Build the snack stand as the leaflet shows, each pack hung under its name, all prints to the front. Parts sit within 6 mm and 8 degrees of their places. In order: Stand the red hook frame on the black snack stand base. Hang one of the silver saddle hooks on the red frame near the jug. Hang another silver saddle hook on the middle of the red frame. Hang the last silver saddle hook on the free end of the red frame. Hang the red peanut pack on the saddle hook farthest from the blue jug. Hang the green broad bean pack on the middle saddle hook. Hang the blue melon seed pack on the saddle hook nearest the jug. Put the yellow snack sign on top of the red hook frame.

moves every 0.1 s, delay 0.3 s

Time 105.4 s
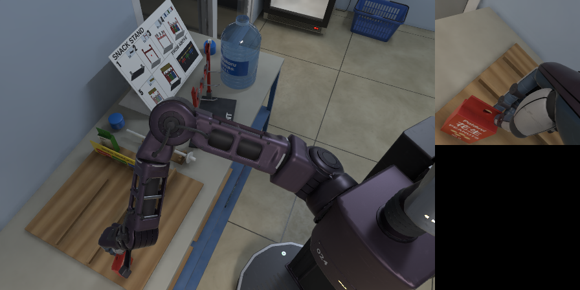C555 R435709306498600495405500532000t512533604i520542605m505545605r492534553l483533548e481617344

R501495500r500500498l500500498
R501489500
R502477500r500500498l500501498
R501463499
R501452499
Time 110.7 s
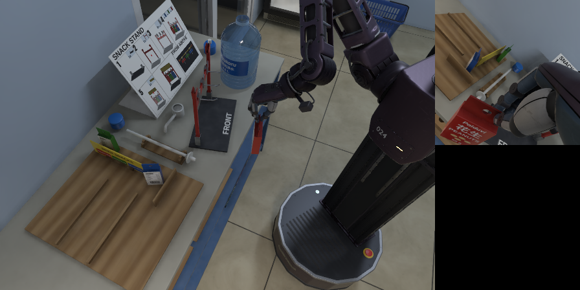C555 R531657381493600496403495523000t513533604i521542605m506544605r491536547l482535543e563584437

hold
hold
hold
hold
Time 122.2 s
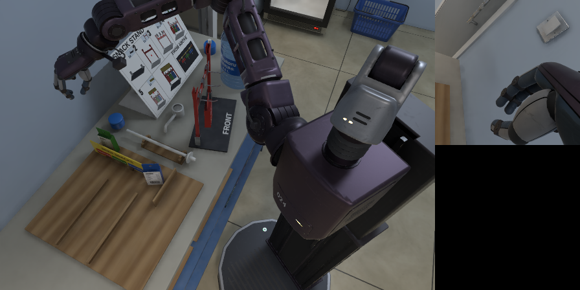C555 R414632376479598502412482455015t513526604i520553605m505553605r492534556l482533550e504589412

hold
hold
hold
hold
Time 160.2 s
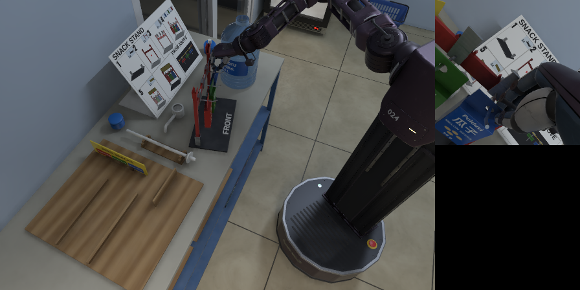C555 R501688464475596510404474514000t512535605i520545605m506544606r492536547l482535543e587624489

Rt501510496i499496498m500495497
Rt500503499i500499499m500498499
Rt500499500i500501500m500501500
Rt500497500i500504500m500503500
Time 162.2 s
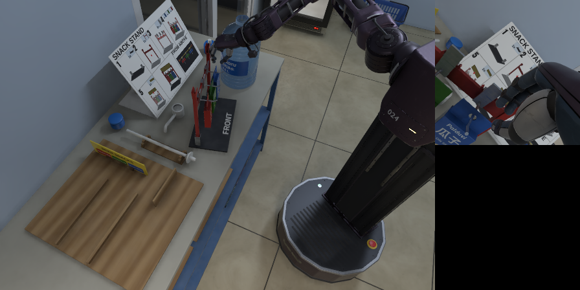C555 R504676466475596510405474518013t512526604i520552606m505552605r492534555l482533550e593620490

R527463527496522499500
R528463528497523499500
R528463528497523499500e522474495
R528463528496523498500e521460489
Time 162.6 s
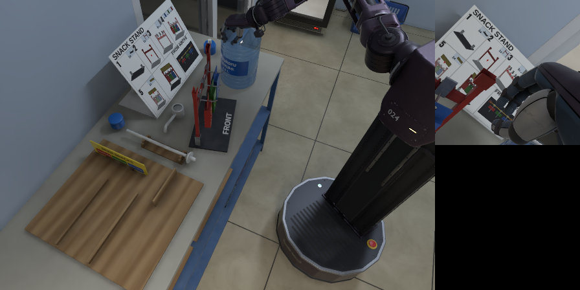C555 R516659478480597512416477549013t512526604i520552605m505552605r492534555l482533550e604615492

R527462528496523498500e520453484
R527462527497522499500e518455481
R525464526497521499500e516463482
R521469522497518499500
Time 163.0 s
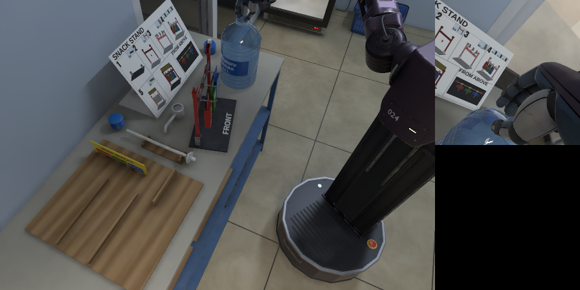C555 R528644490486598512436482574013t512526604i520553605m505552605r492534555l482533550e614602488

R516477516498514499500
R509488508
hold
hold
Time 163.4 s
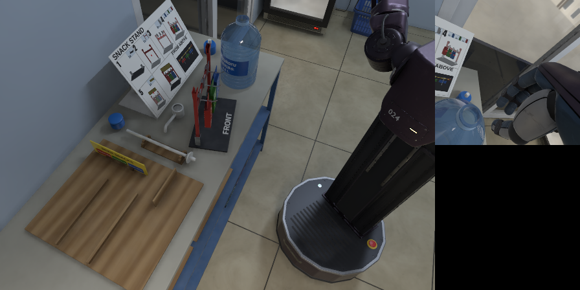C555 R536633499490599511454485588013t512526604i520553605m505552605r492534555l482533550e619590482

R499500499500501500500
hold
R499500498500500500500
B504501500
R500499498 B509503500
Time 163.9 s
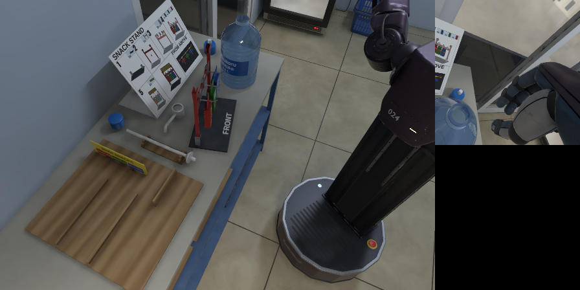C555 R536632499490599511455486588013t512526604i520553605m505552605r492534555l482533550e619590482

B516505500
B522506500
B528508500
B533510500
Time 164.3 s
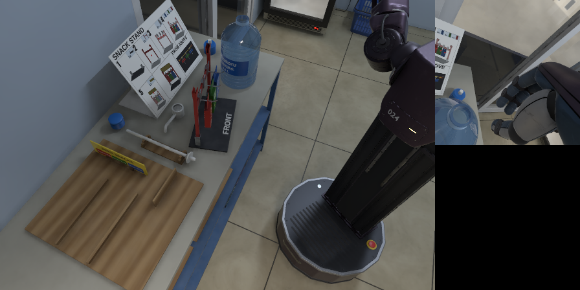C555 R535632498490599511455486588013t512526604i520553605m505552605r492534555l482533550e617590479

B539511500
B545513499
B550514499
B554516500
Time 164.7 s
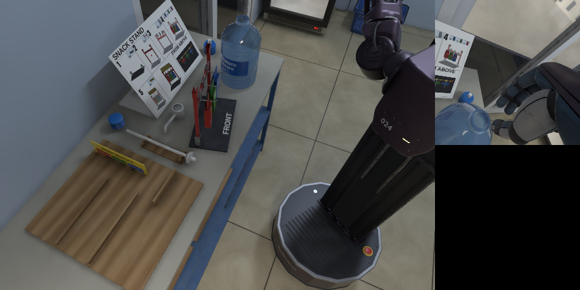C555 R525632486490599511455486588013t512526604i520553605m505552605r492534555l482533550e607590469

B557517500
B561518500
B565518500
B566519500
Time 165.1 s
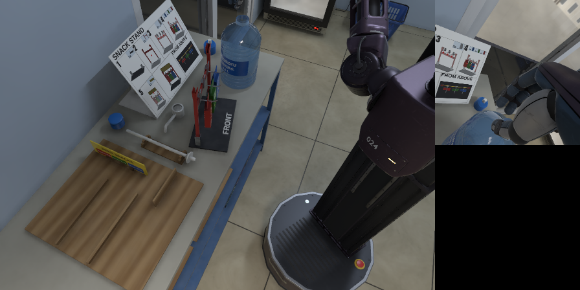C555 R511632471490599511455486588013t512526604i520553605m505552605r492534555l482533550e592590452

B570520500
B570521500
B573521499
B573521499
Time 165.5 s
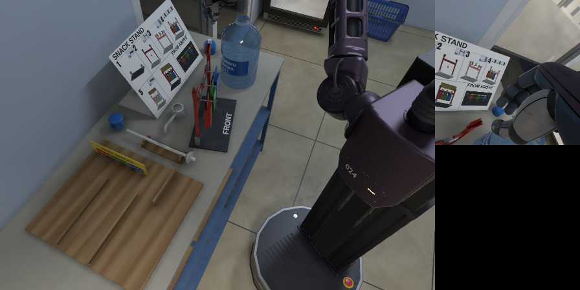C555 R489632447490599511455486588013t512526604i520553605m505552605r492534555l482533550e572590430

B571521500
B571521500
B570520499
B568519499
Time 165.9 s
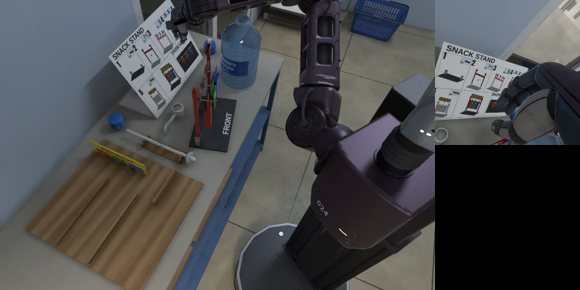C555 R467632423490599511455486588013t512526604i520553605m505552605r492534555l482533550e551590406

B565519500
B564519500
B561518500
B557516500
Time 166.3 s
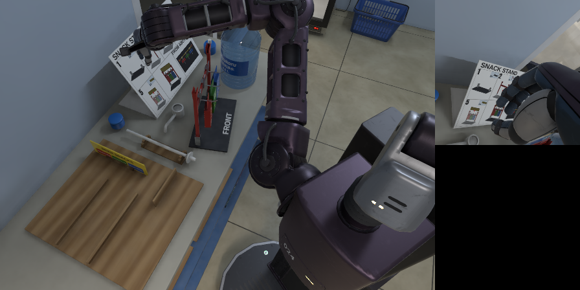C555 R449632404490599511455486588013t512526604i520553605m505552605r492534555l482533550e531590384

B552515500
B547514500
B542513500
B536510500
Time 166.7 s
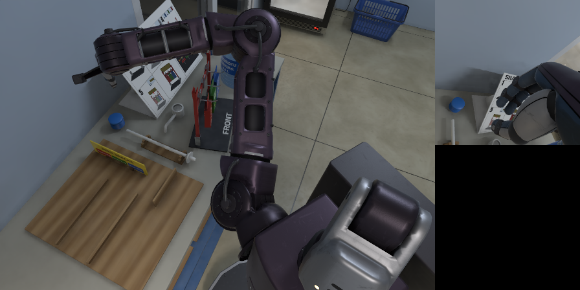C555 R432632384490599511455485588013t512526604i520552605m505552605r492534555l482533550e513590366

B531509500
B525507500
B519506499
B513504499
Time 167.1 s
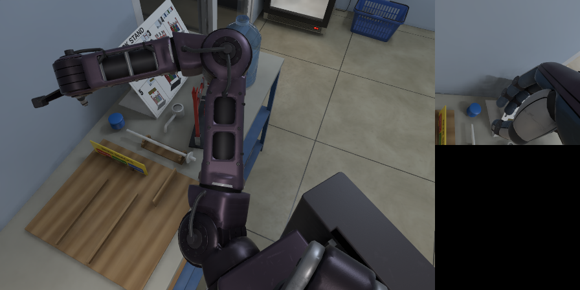C555 R420632371490599511455485588013t512526604i520553605m505552605r492534555l482533550e502590353

B507502500
hold
hold
hold
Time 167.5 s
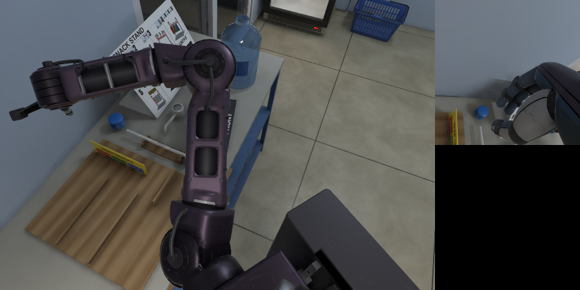C555 R415632366490599511456486588013t512526604i520553605m505552605r492534555l482533550e498590349

hold
hold
hold
hold
